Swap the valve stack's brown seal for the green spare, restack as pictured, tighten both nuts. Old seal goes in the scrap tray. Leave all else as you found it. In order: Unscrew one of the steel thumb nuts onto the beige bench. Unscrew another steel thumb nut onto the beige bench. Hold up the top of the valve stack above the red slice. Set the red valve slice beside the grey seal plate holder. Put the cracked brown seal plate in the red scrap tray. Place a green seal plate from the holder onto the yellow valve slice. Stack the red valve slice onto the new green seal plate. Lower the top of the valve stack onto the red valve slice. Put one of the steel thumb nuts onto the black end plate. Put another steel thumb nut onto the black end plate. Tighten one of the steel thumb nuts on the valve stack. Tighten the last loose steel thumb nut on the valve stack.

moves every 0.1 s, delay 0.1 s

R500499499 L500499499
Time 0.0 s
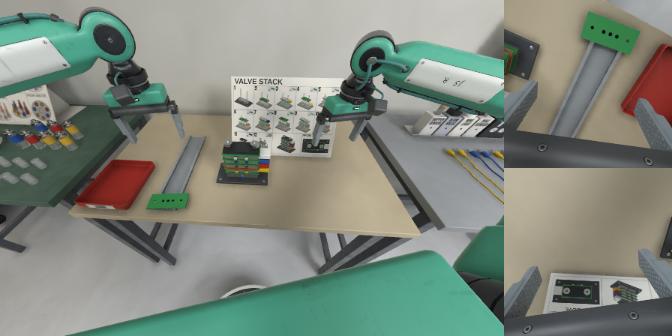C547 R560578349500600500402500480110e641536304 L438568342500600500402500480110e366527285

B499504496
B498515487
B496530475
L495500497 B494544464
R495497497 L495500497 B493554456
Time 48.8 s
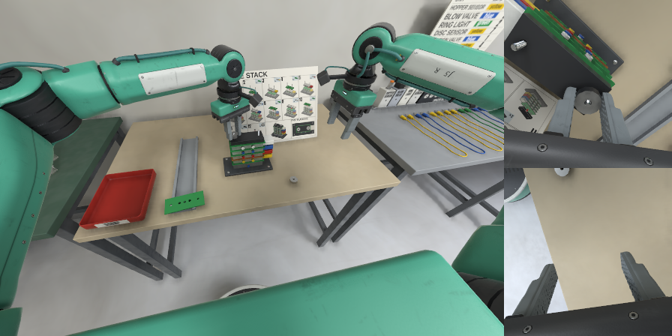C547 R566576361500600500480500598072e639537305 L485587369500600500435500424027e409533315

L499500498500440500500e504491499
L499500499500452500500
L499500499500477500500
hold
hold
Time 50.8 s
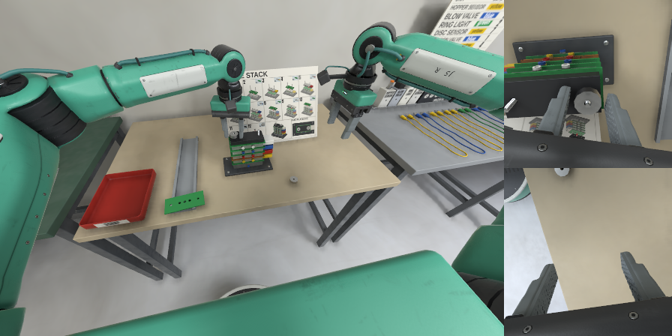C547 R566576361500600500480500598072e639537305 L485587369500600500401500517039e409535316

L499499499500561500500
L500499499500561500500e502507502
L499499499500560500500
L499499499500560500500
L499500498500560500500e502506502
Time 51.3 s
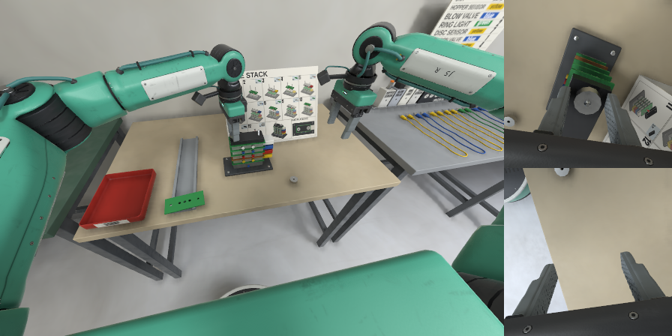C547 R566576361500600500480500598072e639537305 L485587369500600500472500596039e408539316

L499499498500560500500
L499499499500560500500
L500500499500560500500e502505501
L500499499500560500500
L499498499500561500500
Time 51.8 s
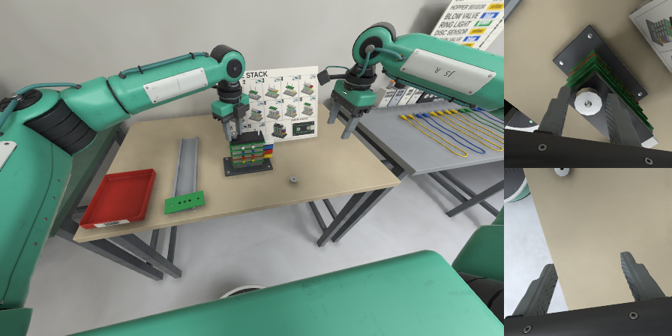C547 R566576361500600500480500598072e639537305 L485587369500600500574500568039e409542317

L499499499500561500500e501505501
L499499499500559500500
L499499498500554500500
L500500498500546499500e500502500
L499499499500533499500
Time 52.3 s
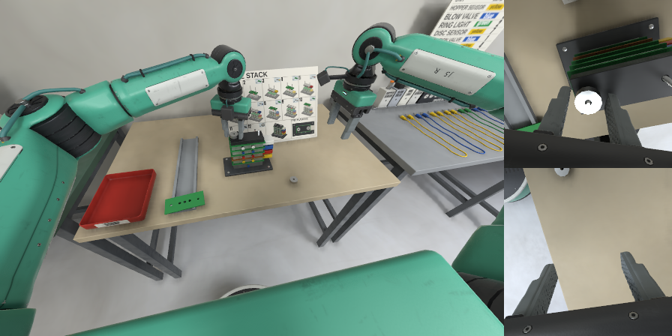C547 R566576361500600500480500598072e639537305 L485587369499600500595500469039e409545317

L499498499500521500460
L499499499500510500500
hold
hold
L499499499500496500500
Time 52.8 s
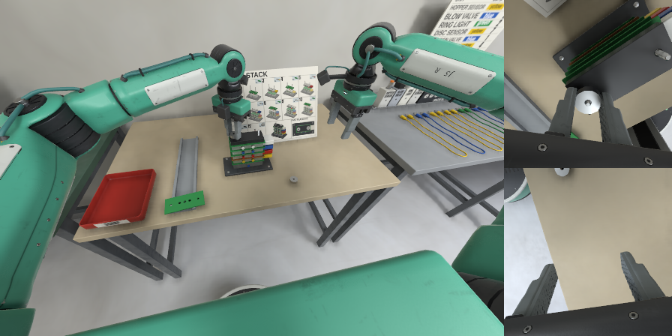C547 R566576361500600500480500598072e639537305 L484587369500600500583500445026e409544317

L499499499501475500500
L499499499501453500500
L499499499501442500500e501497500
L499499499501440500500
L499499499501440500500e500495499
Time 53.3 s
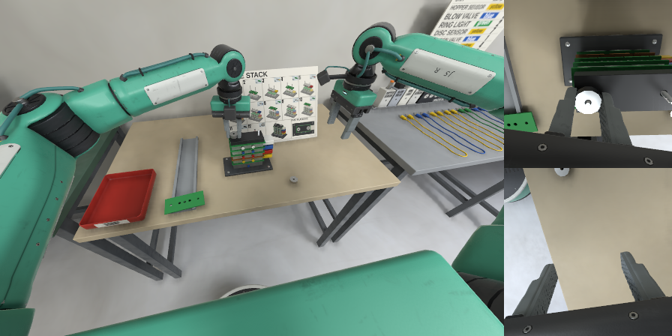C547 R566576361500600500480500598072e639537305 L485587369500600500600500510026e409544317

L499499499500439500500
L499499499500440500500e502496500
L499499499500440500500
L499499499500439500500e502495500
L499499499500439500500
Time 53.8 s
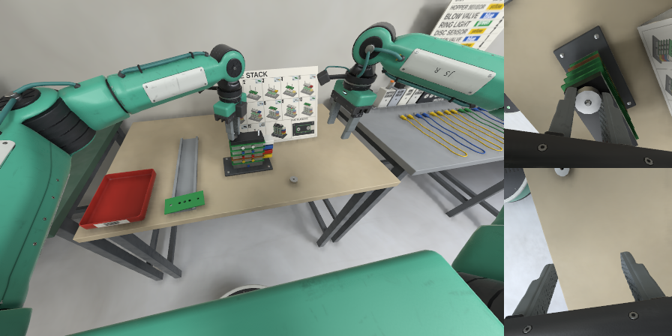C547 R566576361500600500480500598072e639537305 L485587369500600500535500594026e409541317

L498499499500439500500e502495500
L498499499500440500500
L498499498500439500500e501493499
L498499498500440500500
L499499498500439500500
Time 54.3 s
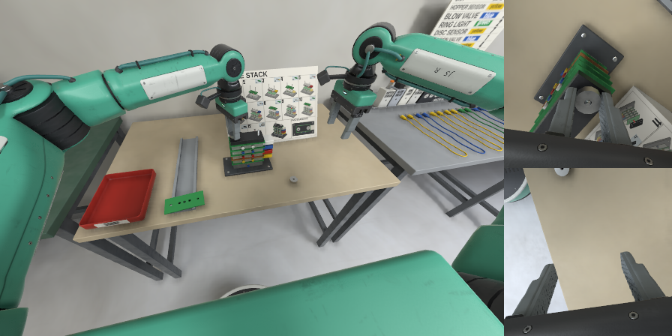C547 R566576361500600500480500598072e639537305 L485586369501600500431500572026e408538316

L499499498500439500500e503494500
L499499498500440500500
L499499498500440500500
L499499498500440500500e503492499
L499499498500439500500
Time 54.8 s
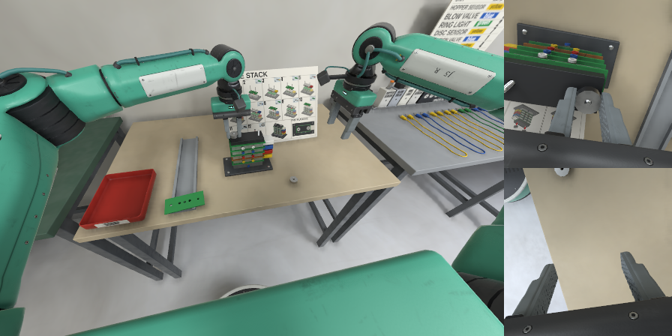C547 R566576361500600500480500598072e639537305 L485587369500600500405500469026e408535316

L499500498500440500500
L499500498500440500500e504492499
L499500498500440500500
L499500498500444500500
L499500498500464500500e504494500
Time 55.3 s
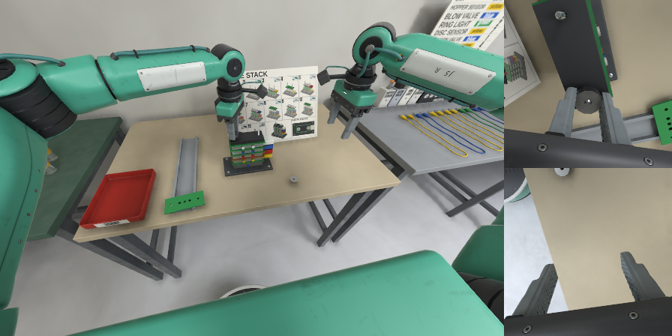C547 R566576361500600500480500598072e639537305 L485586369500600500485500401026e409530314

hold
hold
hold
L499500499500500500513
hold
hold
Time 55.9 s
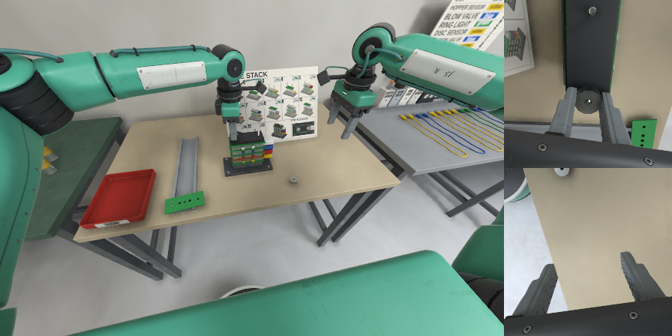C547 R566576361500600500480500598072e639537305 L485587369500600500506500400034e410528314

hold
L499498498500514500500
L499498498500537500500
L499499499500554500500e500511503
L499500499500560500500
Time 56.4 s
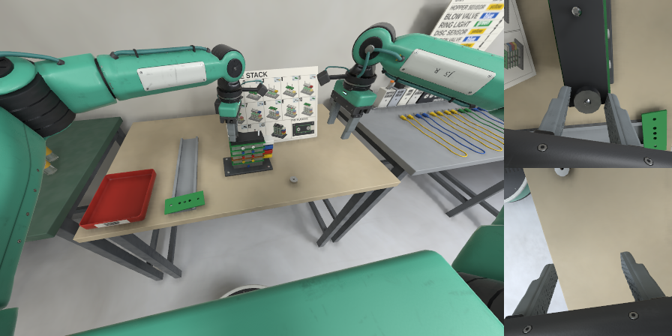C547 R566576361500600500480500598072e639537305 L484586369500600500482500402039e409530314

L499499499500560500500e501510503
L500499498500560500500
L500499499500560500500e502509503
L499499499500560500500
L499499499500560500500e501507502
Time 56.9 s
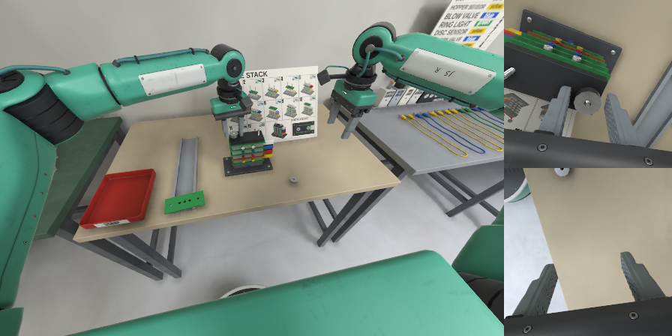C547 R566576361500600500480500598072e639537305 L485586369500600500404500473039e409534315

L499499499500560500500
L499499499500560500500
L500500498500561500500e502507502
L499499499500560500500
L499498499500560500500
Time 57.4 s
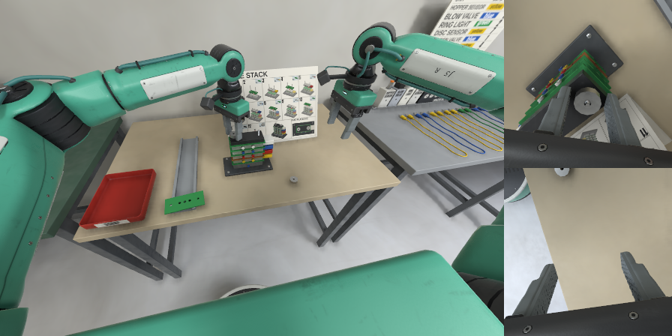C547 R566576361500600500480500598072e639537305 L485587369501600500433501575039e408538316

L499499498500560500500e502506502
L500500498500560500500
L500499499501561500500
L499499499501561500500e501505501
L499499499500560500500
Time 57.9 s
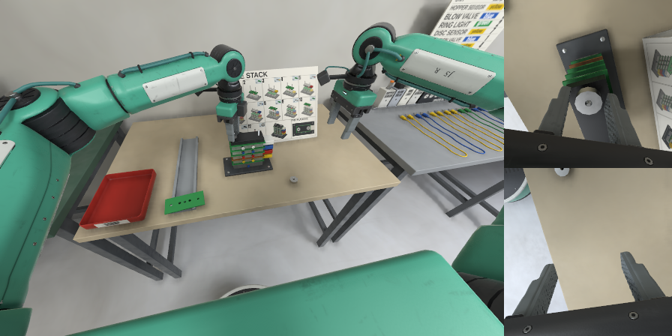C547 R566576361500600500480500598072e639537305 L485587369500600500538500593039e409542317

L499499499500560500500
L499499499500560500500e502503501
L499499499500560500500
L500499498500557500500
L500500498500552500500e502503501
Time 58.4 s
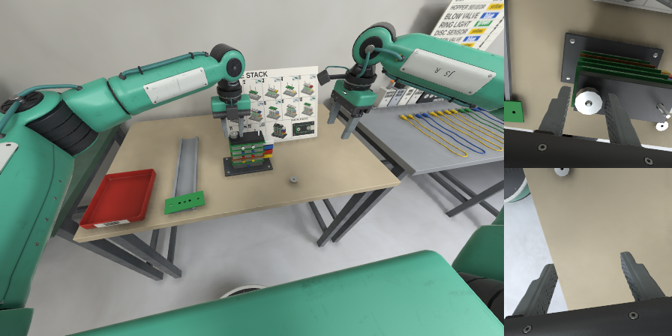C547 R566576361500600500480500598072e639537305 L484586369500600500600500507039e409543317

L499499499500541500500
L499498499500527500500
L499499499500514499461
hold
L499499499501501500500
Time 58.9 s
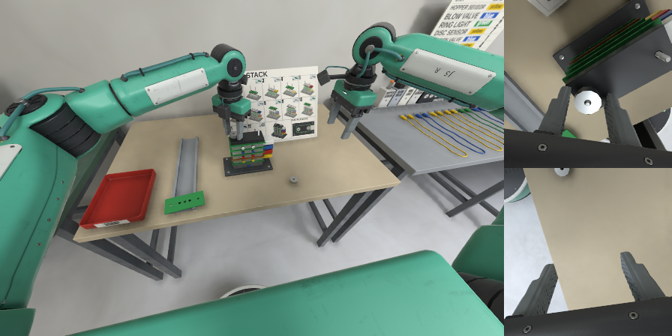C547 R566576361500600500480500598072e639537305 L485586369500600500584500446038e409544317

hold
L499499498500487500500
L499499498500463500500
L499499498500446500500e502495500
L499499498500440500500
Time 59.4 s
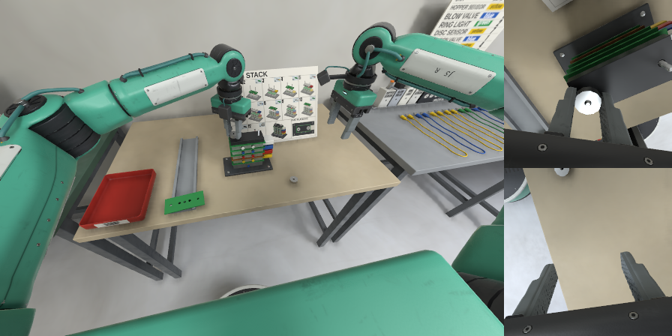C547 R566576361500600500480500598072e639537305 L485586369500600500594500467027e409545317

L499499498500440500500
L499499498500439500500e503497501
L499499498500440500500
L499499498500440500500
L499499498500440500500e502495500
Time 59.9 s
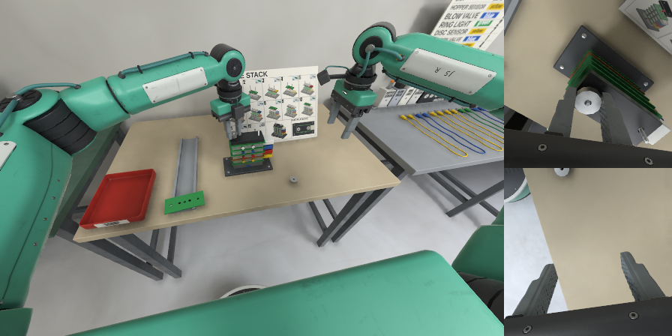C547 R566576361500600500480500598072e639537305 L485586369500600500572500570027e409542317

L499499498500440500500
L499499498500439500500
L499499499500439500500e503494500
L499499499500439500500
L499499499500439500500
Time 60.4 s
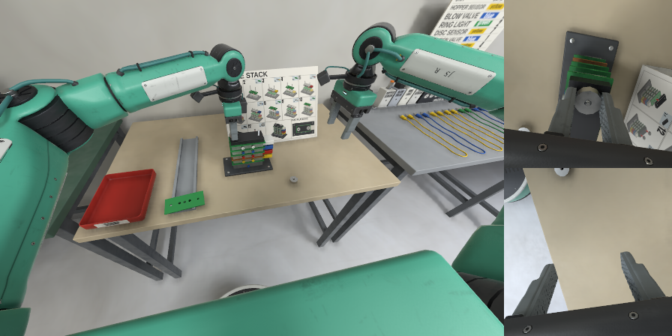C547 R566576361500600500480500598072e639537305 L485586369500600500469500595027e409539316

R499499499 L499499499500440500500e501495499
L499499499500440500500
L499499499500439500500e502493499
L499499499500439500500
L499499499500440500500
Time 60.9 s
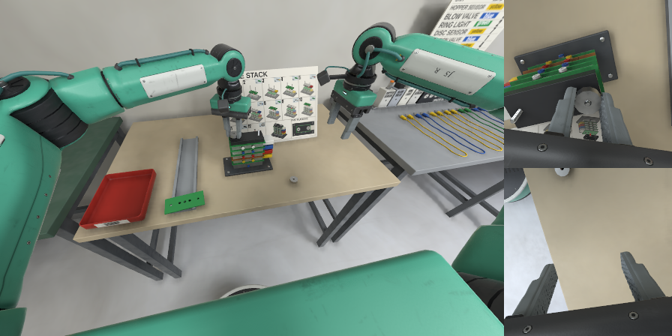C547 R566576361500600500480500598072e639537305 L485586369500600500401500513027e409536316

L499499499500440500500e503492499
L499499499500439500500
L498499499500440501500
L498499499500440501500e504492499
L498499499500439500500
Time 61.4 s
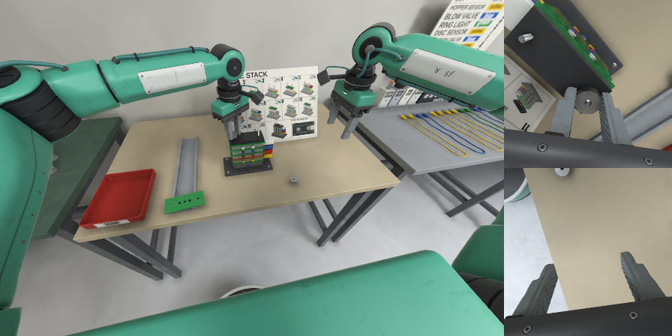C547 R566576361500600500480500598072e639537306 L485586369500600500444500417027e409532315

L499499499501453500500e502492498
L498499499500477500500
hold
hold
L499499499500500501512
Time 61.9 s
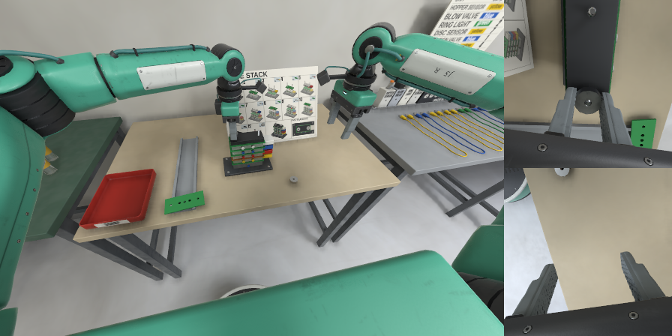C547 R566576361500600500480500598072e639537306 L485586369500600500506500400026e410528314

hold
hold
L499499498
L499499498501504499500
L499499499501525499500
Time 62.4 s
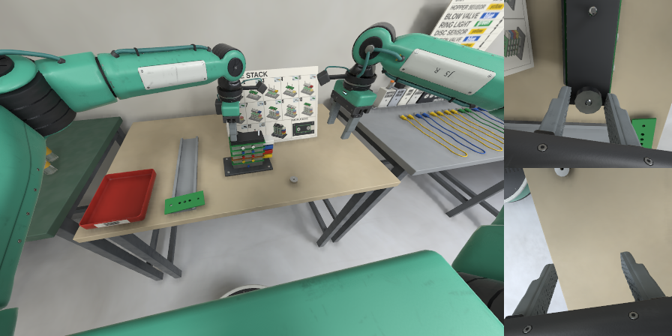C547 R566576361500600500480500598072e639537305 L485586369499600500506500400038e410528314

L499499499500547500500e501509503
L500500498499559500500
L500499499500560500500e501509503
L499499499500561500500
L499499498500560500500
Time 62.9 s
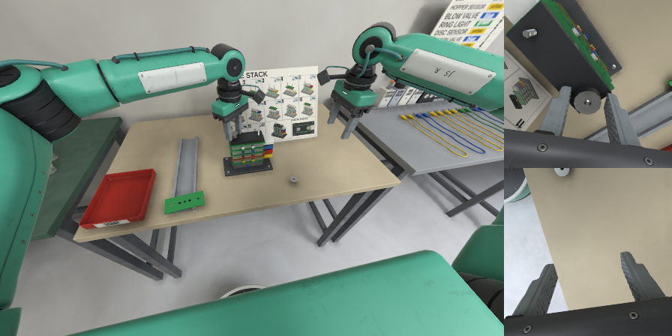C547 R566576361500600500480500598072e639537305 L485586369500600500433500426038e409532315

L499499499500560500500e501509502
L499499499500561500500
L500499499500560500500e502507502
L500499498500560500500
L499499498500561500500
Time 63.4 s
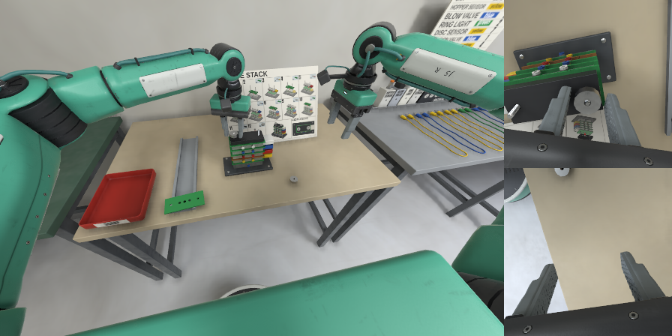C547 R566576361500600500480500598072e639537305 L485586369500600500404500528038e409536316

L499499499500561500500e502507502
L499500499500560500500
L500499499500560500500e503505502
L499499498500560500500
L499499499500561500500e501505501
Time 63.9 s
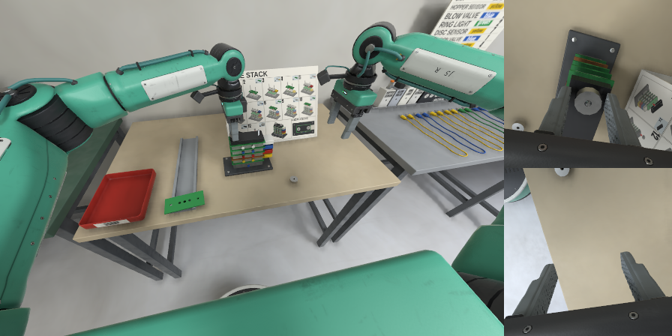C547 R566576361500600500480500598072e639537305 L485586369500600499483501598038e409540317

L499499499500560500500
L500499499500560500500
L500499498500560500500e502504501
L499499499501560500500
L499499499501560500500
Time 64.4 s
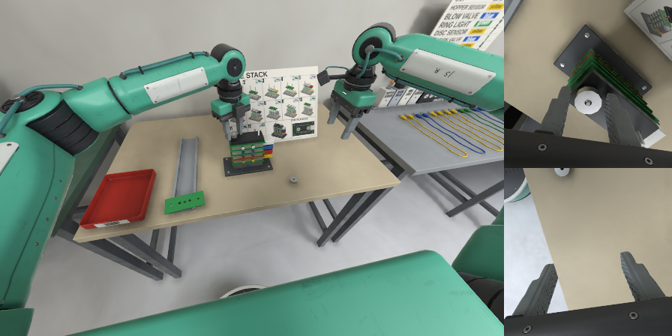C547 R566576361500600500480500598072e639537305 L485586369500600499581501559039e409542317

L499499499500560500500e500504500
L499499499499555500500
L499499499500547500500
L500500498500533500500
L499499498500520500461
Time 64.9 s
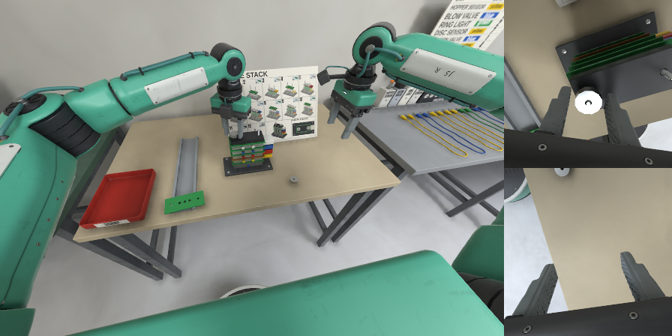C547 R566576361500600500480500598072e639537305 L485586369500600500592500462038e409544317

L499498499500510500500
hold
hold
L499499499500496499500
L499499499500475500500e500496499
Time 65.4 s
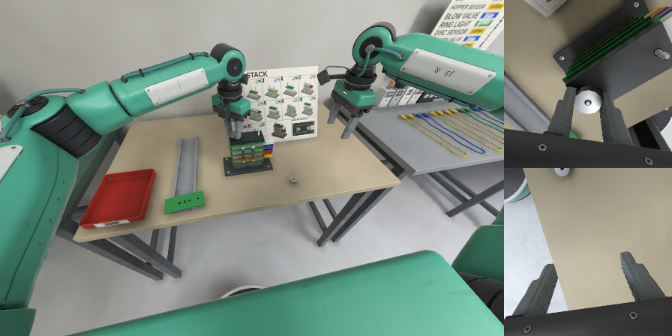C547 R566576361500600500480500598072e639537305 L485586369499600500583500445028e409545318

L499499499500452500500
L499499499501442500500
L499499499501441500500e501496500
L499499499500439500500
L499499499500439500500e502495500
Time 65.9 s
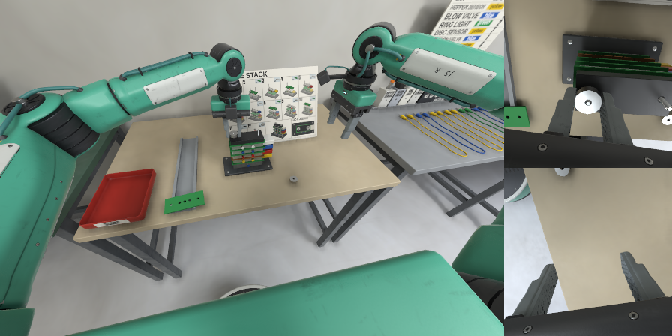C547 R566576361500600500480500598072e639537305 L485586369500600500598500520028e409543317

L499499499500439500500
L499499499500439500500
L498499499500439500500e502495500
L498499499500440500500
L498499499500440500500
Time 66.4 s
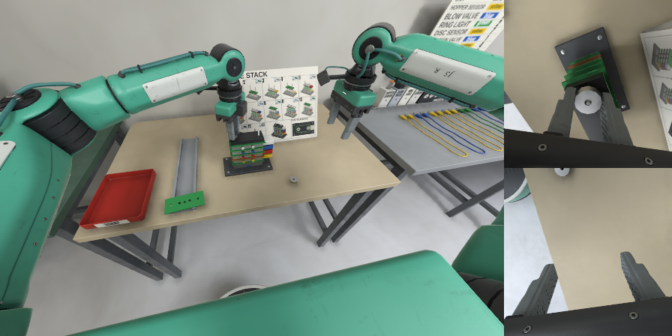C547 R566576361500600500480500598072e639537305 L485586369500600500524500597028e409541317

L498499499500440500500e502495500
L498499498500439500500
L498498498500439500500e501493499
L498498498500440500500
L498497498500440501500e503492499
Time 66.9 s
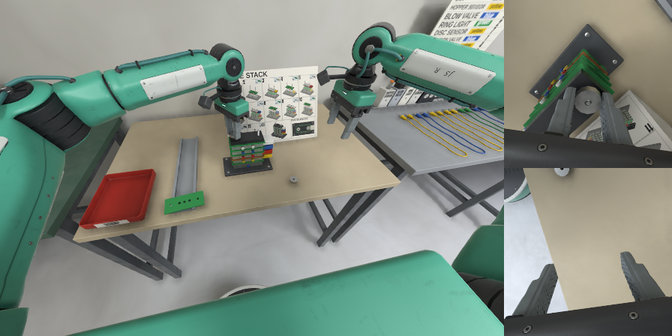C547 R566576361500600500480500598072e639537305 L485586369501600500423500564028e408538316

L499497498500439500500
L499496498500439500500e503491499
L499496498500440500500e504490499
L499496498500439500500e502491498
L499496498500440500500e504491499
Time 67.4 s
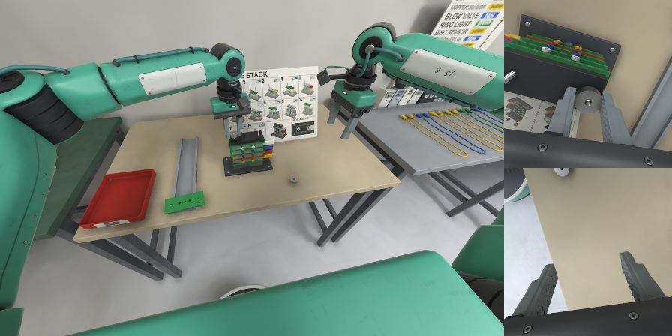C547 R566576361500600500480500598072e639537305 L485586369500600500409500459027e409533315

L499498498500440500500e504491499
L499499499500440500500
L499499499500444500500
L499499499500465500500
L499499499500487500500
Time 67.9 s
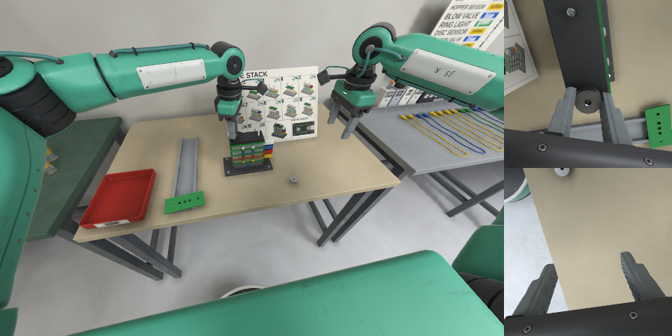C547 R566576361500600500480500598072e639537305 L485585369500600500494500400027e410529314

hold
hold
L499493498501500500500
L499487498
L499480496
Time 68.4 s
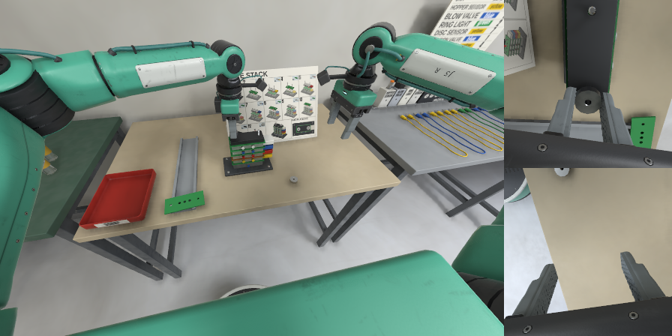C547 R566576361500600500480500598072e639537305 L484584369500600500506500400028e410528314

R498499499 L498479491500502500500e499489496
R492499500 L494486478500505500500e489490493
R482499500 L490497465499507500500e478495490
R467499502 L487508458499509500500e473501490
R454500505 L487517456499510500500e472505490
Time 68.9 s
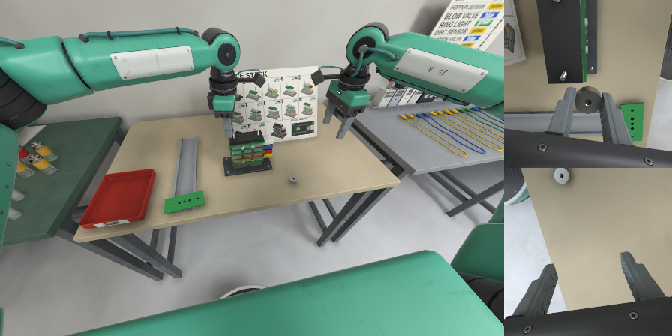C547 R561576362500600500480500598072e637536308 L482578359500600500498500400028e404523311

R447501506 L488527461500509500500
R445501506 L489536467500508500500
R444500506 L490543472499507500500
R444500506e456491529 L491546476499506500500
R443500506e454490526 L491548478500506499500
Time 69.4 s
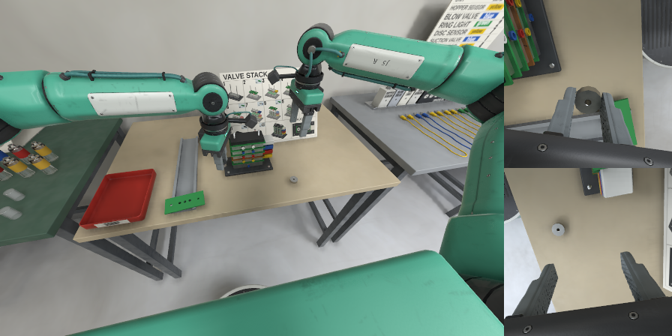C547 R533577365501600499480501598072e619530324 L477596341499600500483500401028e392529307

R444500505e453492524 L491546479500506499500
R445501505e454495521 L492541482500505500500
R448501505 L495533487500504500500
R457501504 L497524492
R466499503501500501500 L499516496
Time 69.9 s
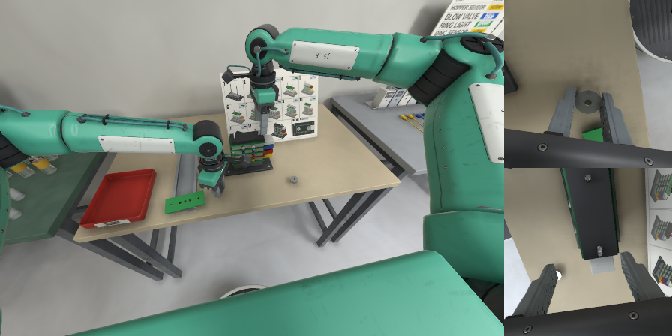C547 R505578369501600499480501598072e594526336 L473618333500600500474500403028e387541307

R477499502 L500510498
R486499501 L501506499
R494500500
hold
hold
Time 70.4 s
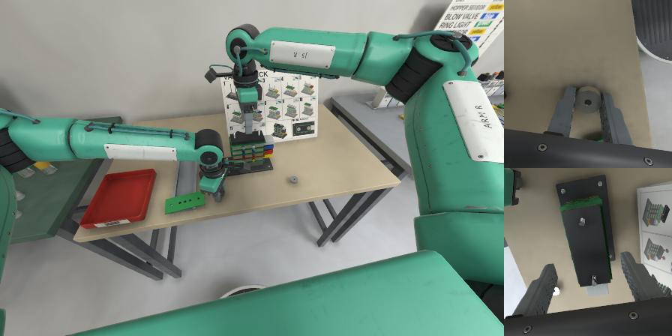C547 R496578370500600500480500598072e584526339 L473623332500600500474500403028e387544307

hold
R500499499
hold
L501499500
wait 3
R500503499 L500500499500500500518
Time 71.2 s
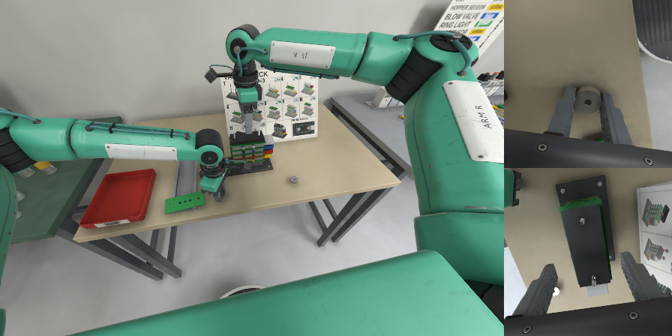C547 R496578370500600500480500598072e584526339 L473622333500600500474500403028e387544308

R500509499
R501518499
R501526499 L500498499
R500531499 L500491499e500493499
R500533499 L499482499500501500500
